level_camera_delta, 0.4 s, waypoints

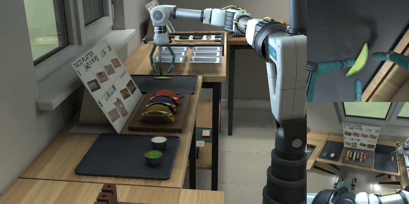R 19 571 1897, 0 100 0, 17 0 99, 45, tips 0 -13 200, 32 19 200, -32 19 200. Camera 614, -2 36 93, 100 4 0

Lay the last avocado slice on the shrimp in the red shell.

R502513500500501500501t500500500i501500500m499500500
